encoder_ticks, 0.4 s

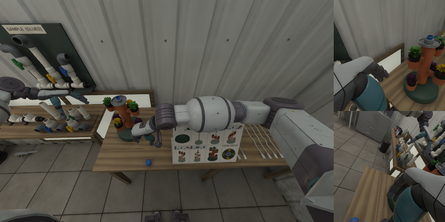R joints 77 34 -90 129 50 -58 26, 410 108 229, 0 0 -100, 30 95 0, 54, tips 22 20 154, 29 95 155, 6 95 155. L joints 37 70 -23 81 111 -71 -29, 613 540 281, -22 -37 -90, -87 50 0, 119, tips 22 14 152, 30 -130 154, 6 -130 154. Torso joints 548. Base. Camera 133 -3 785, 66 -2 -75, -4 -100 0
2924,2439,1026,3521,2621,1385,2344,54,22,20,154,29,95,155,6,95,155,2472,2840,1789,2967,3312,1238,1720,119,22,14,152,30,-130,154,6,-130,154,548,0,0,2048

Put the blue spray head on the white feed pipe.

2828,2466,971,3488,2514,1456,2306,54,22,20,154,29,94,154,6,94,154,2473,2840,1789,2966,3312,1238,1720,119,22,14,152,30,-130,154,6,-130,154,548,0,0,2048
